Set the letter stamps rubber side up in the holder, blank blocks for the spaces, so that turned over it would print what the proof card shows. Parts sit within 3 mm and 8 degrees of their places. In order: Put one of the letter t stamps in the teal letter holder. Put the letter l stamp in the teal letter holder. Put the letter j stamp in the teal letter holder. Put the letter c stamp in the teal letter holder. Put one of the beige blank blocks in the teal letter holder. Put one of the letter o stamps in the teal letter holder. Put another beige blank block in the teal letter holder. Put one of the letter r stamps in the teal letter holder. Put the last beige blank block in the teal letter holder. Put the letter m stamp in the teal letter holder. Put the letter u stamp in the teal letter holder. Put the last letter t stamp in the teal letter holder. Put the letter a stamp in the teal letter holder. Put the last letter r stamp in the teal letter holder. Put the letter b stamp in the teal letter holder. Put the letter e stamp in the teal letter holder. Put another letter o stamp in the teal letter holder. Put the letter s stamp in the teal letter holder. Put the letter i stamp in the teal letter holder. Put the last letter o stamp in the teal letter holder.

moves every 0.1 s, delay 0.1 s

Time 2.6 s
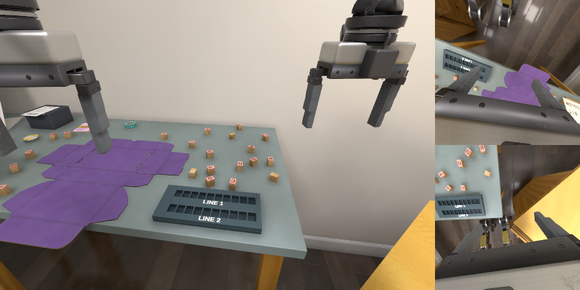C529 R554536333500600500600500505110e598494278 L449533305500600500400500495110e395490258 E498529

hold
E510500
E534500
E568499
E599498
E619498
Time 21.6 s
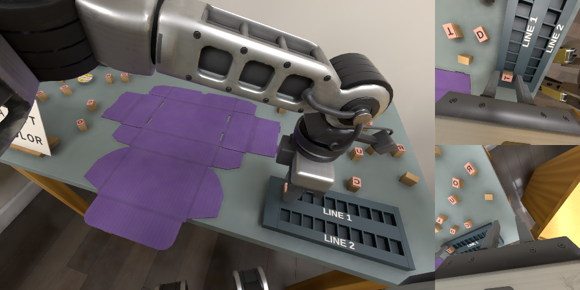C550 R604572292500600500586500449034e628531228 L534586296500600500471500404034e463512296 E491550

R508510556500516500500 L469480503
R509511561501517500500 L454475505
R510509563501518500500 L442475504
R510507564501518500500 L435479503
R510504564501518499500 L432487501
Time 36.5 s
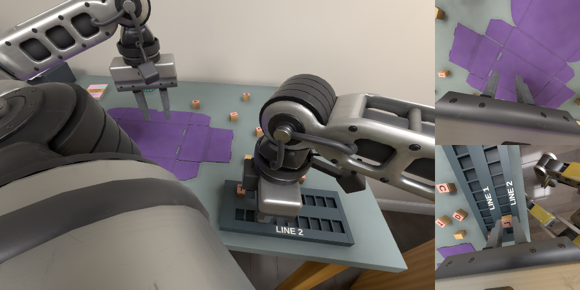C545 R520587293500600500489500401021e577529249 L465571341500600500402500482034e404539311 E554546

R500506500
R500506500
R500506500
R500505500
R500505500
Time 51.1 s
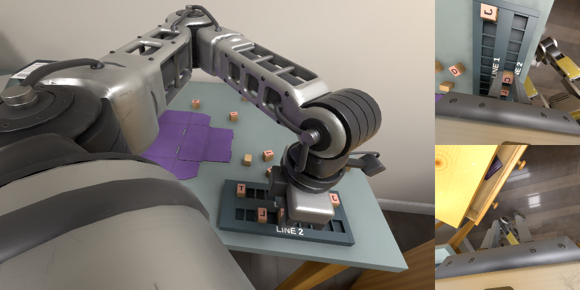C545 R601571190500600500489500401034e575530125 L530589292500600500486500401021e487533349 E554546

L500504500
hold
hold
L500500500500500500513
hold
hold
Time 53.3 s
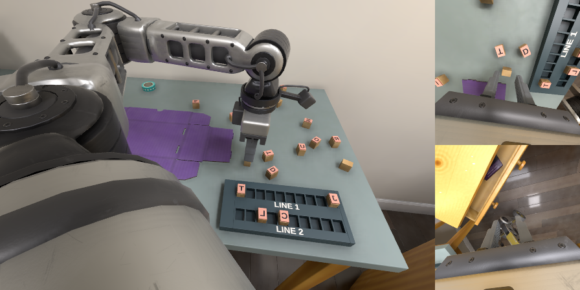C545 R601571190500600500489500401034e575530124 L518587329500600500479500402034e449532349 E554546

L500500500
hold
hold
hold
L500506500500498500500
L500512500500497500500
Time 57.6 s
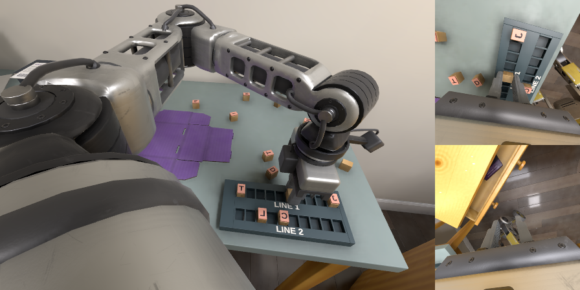C545 R601571190500600500489500401034e575530124 L537590303500600500488500401021e483533350 E554546

hold
hold
L500500500500500500513
hold
hold
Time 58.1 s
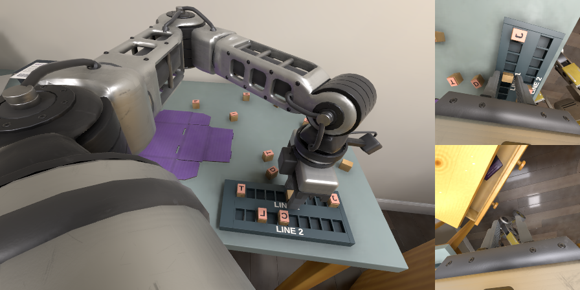C545 R601571190500600500489500401034e575530124 L537591303500600500488500401034e483533350 E554546

hold
L500499500
L500493500
L501486501
L504483506500503500500
L508483513499507500500
L516485525500513500500
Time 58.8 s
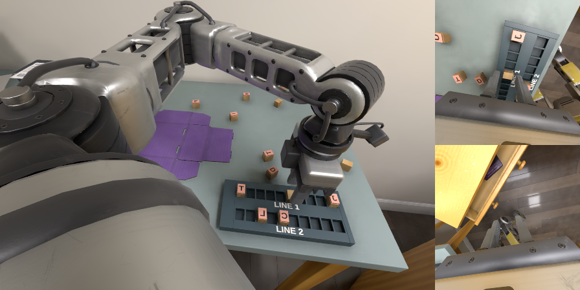C545 R601571190500600500489500401034e575530125 L537586304500600500486500401034e483531350 E554546

L524487536500519500500
L530492545500525500500
L534497551500528500500
L535503552500529500500e514499497
L533507550500528499500
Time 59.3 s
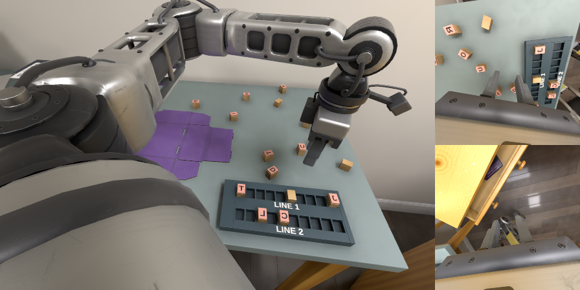C545 R601571190500600500489500401034e575530124 L552581326499600499447499415034e485530350 E554546

L527512542501524499500
L520516531501518499500
L513514518501511500500
L506508509501505500500
L502504503
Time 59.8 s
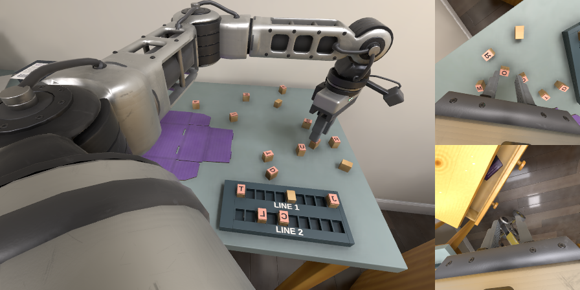C545 R601572190500600500489500401034e575530124 L563587343499600500423499437034e491532348 E554546

hold
hold
hold
L501506500
L501512501500499500500
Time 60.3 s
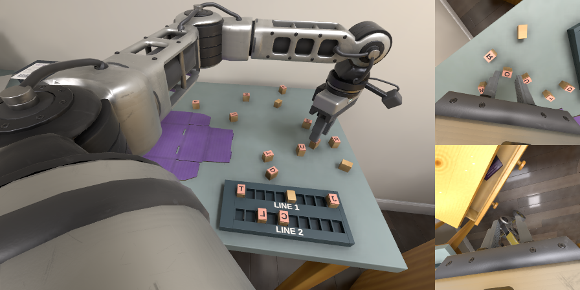C545 R601572190500600500489500401034e575530124 L563588344500600500422500437034e492533348 E554546

L501514500
L501512500
L500508500
L500504500500500500466
L500501500
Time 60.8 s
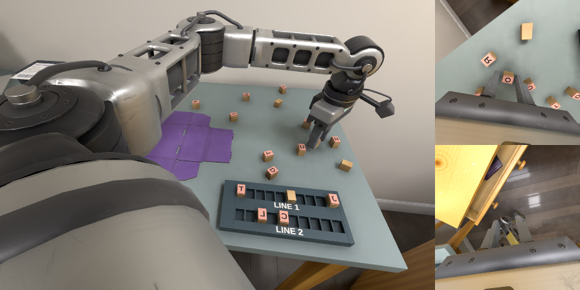C545 R601572190500600500489500401034e575530124 L564594344500600500423500436022e492535348 E554546

hold
hold
L500499500
L500490500
L500481500
L499478498
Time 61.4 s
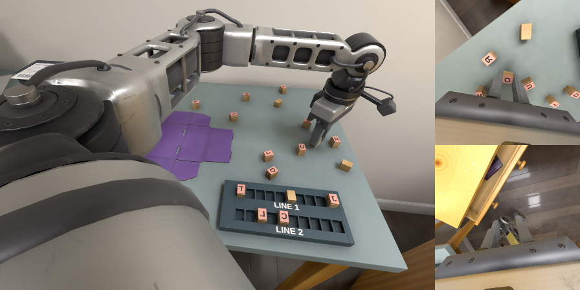C545 R601572190500600500489500401034e575530124 L564591344500600500423500436021e492534348 E554546

L499480495500498500500
L497480486500494500500
L494480474500490500500
L489482460500484500500
L486486448499479500500
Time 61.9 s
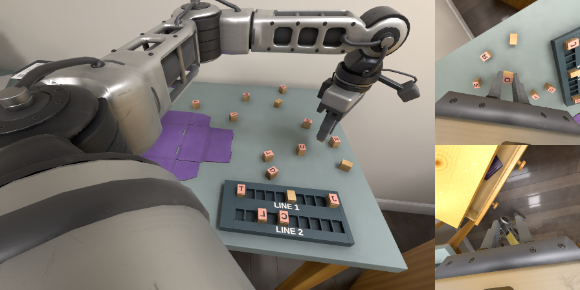C545 R601572190500600500489500401034e575530124 L561579333500600501433500426021e491529348 E554546

L485492441499476500500e505493498
L485498437499474501500
L484503437500474501500
L485506440500476500500
L487511450499480500500
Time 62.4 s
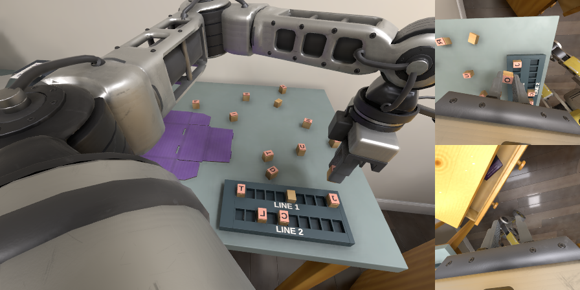C545 R601571190500600500489500401034e575530124 L553578301500600501472501404021e497527346 E554546

L490515461499484500500
L495513476499489500500
L498509488500494500500
L499504495
hold
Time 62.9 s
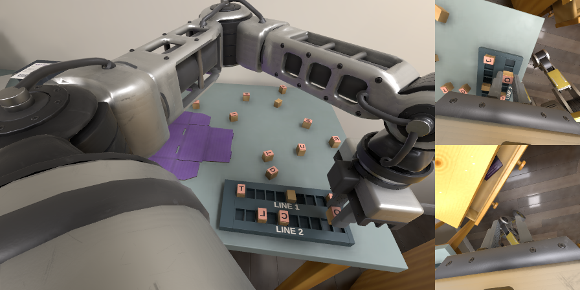C545 R601571190500600500489500401034e575530124 L550583289500600500488500401021e503529344 E554546

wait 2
L501501501
L501503501500501500500
L500505500
L500506500
L500506500
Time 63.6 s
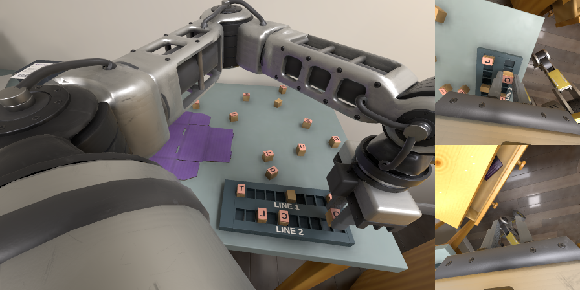C545 R601571190500600500489500401034e575530124 L550585289500600500488500401021e503530344 E554546

L500506500
L500506500
L500506500
L500506500
L500506500
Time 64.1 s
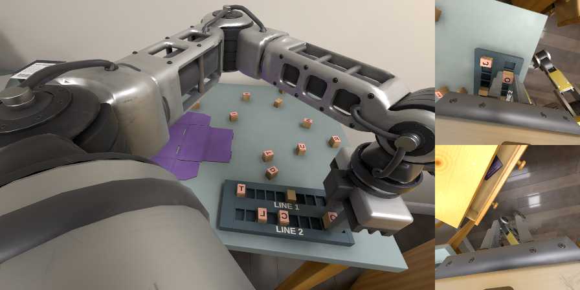C545 R601571190500600500489500401034e575530124 L550588289500600500488500401021e503532344 E554546

L500506500
L500506500
L500505500
hold
hold
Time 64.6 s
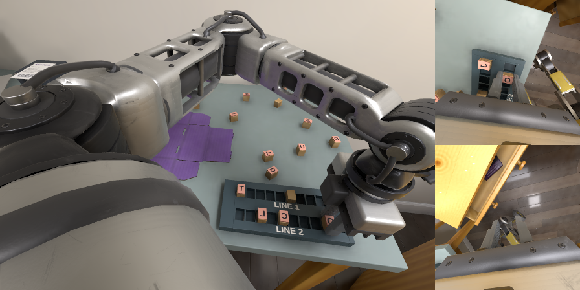C545 R601571190500600500489500401034e575530124 L550591289500600500488500401021e503533343 E554546

L500500500500500500513
hold
hold
hold
hold
L500495500
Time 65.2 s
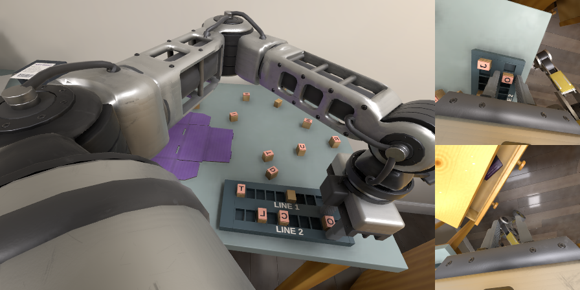C545 R601571190500600500489500401034e575530124 L550591289500600500488500401034e503533343 E554546

L500489501
L503484503500497500500
L506484507500493500500
L512485517500486500500
L519487528500477500500
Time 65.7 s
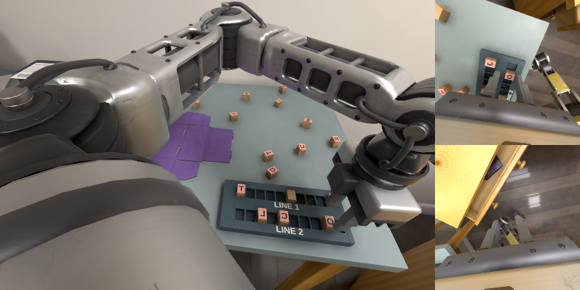C545 R601571190500600500489500401034e575530125 L553584293500600500498500400034e502530344 E554546

L527490538500467500500e494492503
L532495545500460500500
L534501548500458500500
L533506548500460500500
L528510540501466500500
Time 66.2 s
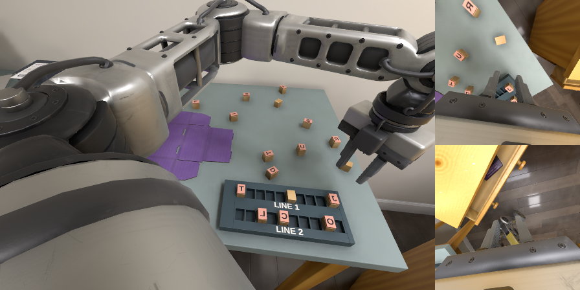C545 R601571190500600500489500401034e575530124 L569582316500600499562500422034e503529344 E554546

L522514531501473500500
L514514519501483499500
L507510510500492499500
L502504503500497500500
L501501500
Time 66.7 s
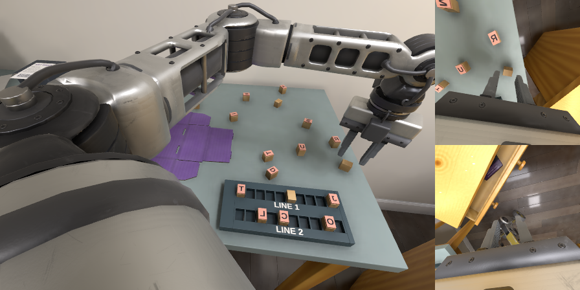C545 R601571190500600500489500401034e575530124 L575587326500600499582500443034e505531342 E554546

hold
hold
L500506500500497500500
L500512500500494500500
L500514500500495500500
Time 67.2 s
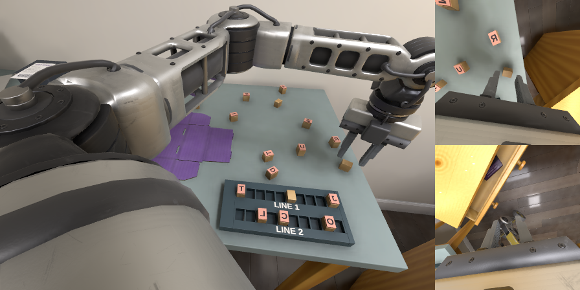C545 R601571190500600500489500401034e575530124 L576590326500600500585500447034e506532342 E554546

L500512500
L500508500
L500504500500500499466
hold
hold
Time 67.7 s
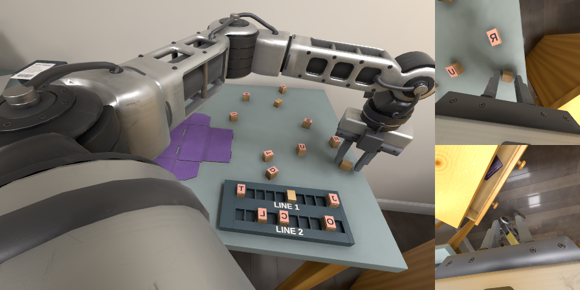C545 R601571190500600500489500401034e575530124 L576593326501600500585499448021e505534342 E554546

hold
L500499500
L500491500
L500482500
L499478500500501500500
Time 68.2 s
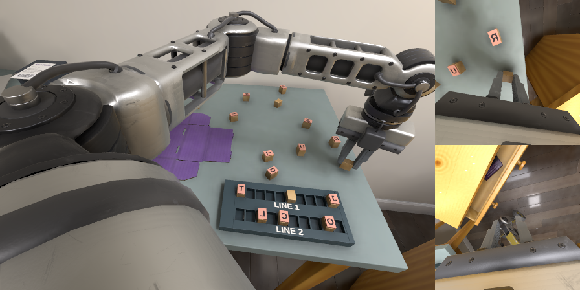C545 R601571190500600500489500401034e575530124 L576590326501600500585499448021e505532342 E554546

L496480499500503501500
L488481495500508501500
L478481490500514500500
L465482485500523500500
L454486480500531500500
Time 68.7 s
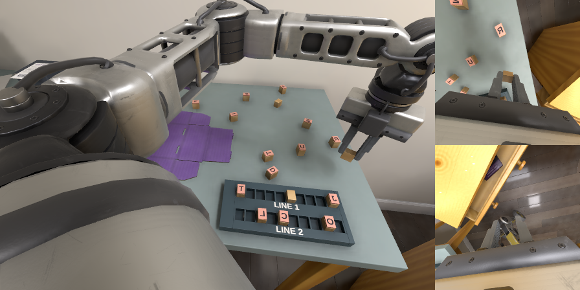C545 R601571190500600500489500401034e575530124 L566579322500600500572500431021e498528346 E554546

L447492477500536500500e463496513
L443497476500538501500e463497511
L443502475500538501500e463499509
L446506476499537501500
L454511480499531501500
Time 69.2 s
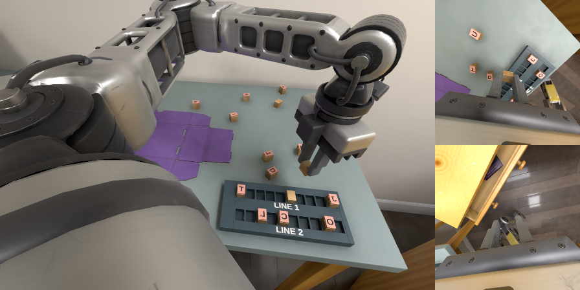C545 R601572190500600500489500401034e575530124 L541578310501600501520501402021e483527350 E554546

L465514484499524501500
L478513490500515501500
L489509495500507501500
L496505498500503500500
hold
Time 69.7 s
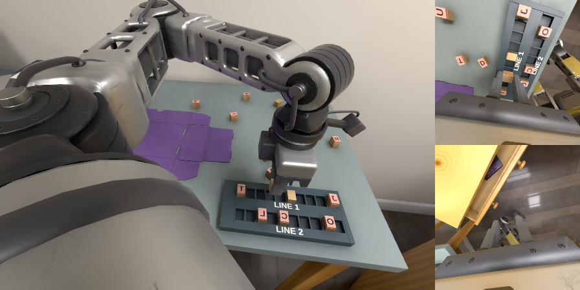C545 R601571190500600500489500401034e575530124 L527583304500600500488500401021e473530351 E554546

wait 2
L500501500
L500503500
L499505500
L500506500
L500506500500501500500
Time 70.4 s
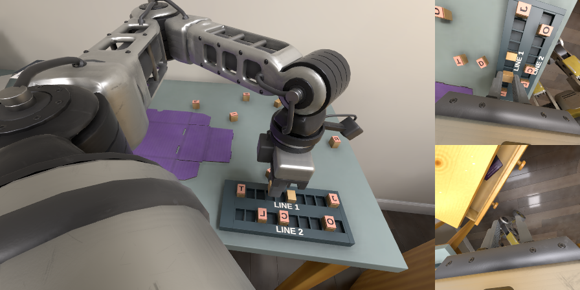C545 R601571190500600500489500401034e575530124 L527585304500600500488500401021e473531352 E554546

L500506500
L500506500
L500506500
L500506500
L500506500
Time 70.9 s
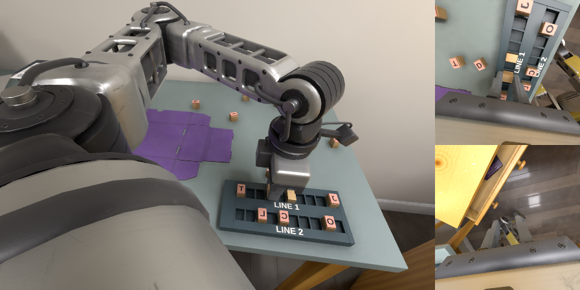C545 R601571190500600500489500401034e575530124 L527588304500600500487500401021e473532351 E554546

L500506500
L500505500
L500505500
hold
hold
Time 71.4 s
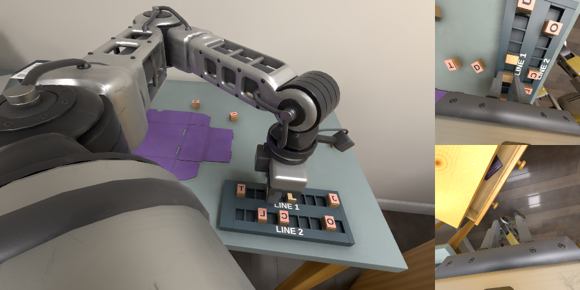C545 R601571190500600500489500401034e575530124 L527591304500600500487500401021e473534351 E554546

L500501500500500500513
hold
hold
hold
L500498500
L500492500
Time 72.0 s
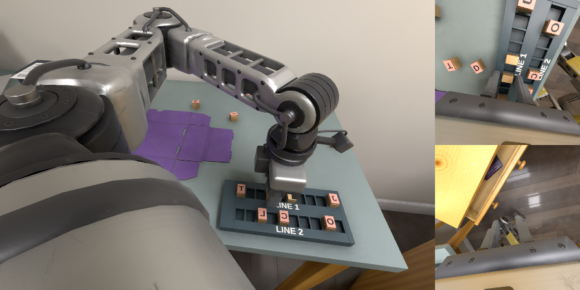C545 R601571190500600500489500401034e575530124 L527591304500600500487500401034e473534351 E554546

L501486501
L505484504
L511484509500499500500
L522483518500498500500
L533483526500497500500e513491499
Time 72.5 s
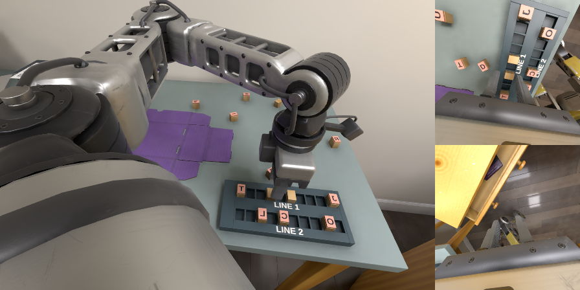C545 R601571190500600500489500401034e575530124 L530584307500600500488500401034e474530351 E554546

L542488534500497500500e518491498
L548494538500496500500
L551498541500496500500
L551500541500496500500
L550506541501496500500
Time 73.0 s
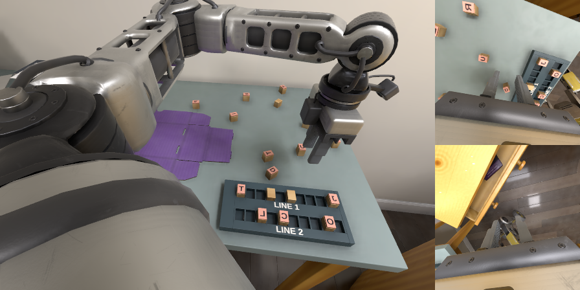C545 R601571190500600500489500401034e575530124 L554579326500600499495499400034e488528349 E554546

L548511539501496499500
L541516534501497499500
L532518527501498499500
L521515517501498500500
L511509508
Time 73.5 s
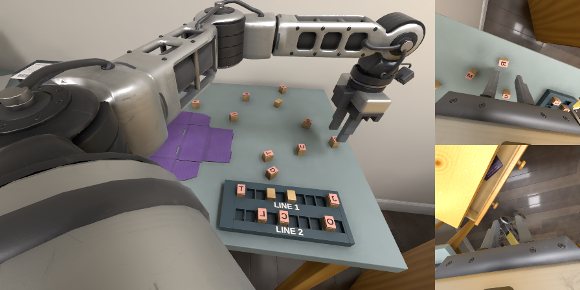C545 R601572190500600500489500401034e575530124 L575586344499600499501499400034e504532343 E554546

L504504503
L501502501
L500501500500500499500
hold
hold
